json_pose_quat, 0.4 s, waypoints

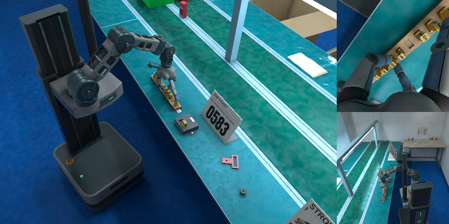R 257 411 802, 0 0 -100, 25 97 0, 11, tips 0 -15 158, 124 0 138, 0 14 158, -124 0 138. Base. Camera 1215 -432 1935, -51 46 -72, 66 75 0
{"arm": {"position": [0.257, 0.411, 0.802], "rotation": [0.002, 0.128, 0.992, 0.000], "gripper": 0.011, "thumb": [0.000, -0.015, 0.158], "index": [0.124, 0.000, 0.138], "middle": [0.000, 0.014, 0.158], "ring": [-0.124, 0.000, 0.138]}, "base": [0.000, 0.000, 0.000]}

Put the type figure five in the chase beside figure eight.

{"arm": {"position": [0.257, 0.411, 0.812], "gripper": 0.000, "thumb": [0.000, -0.007, 0.153], "index": [0.116, 0.000, 0.145], "middle": [0.000, 0.000, 0.150], "ring": [-0.116, 0.000, 0.145]}}
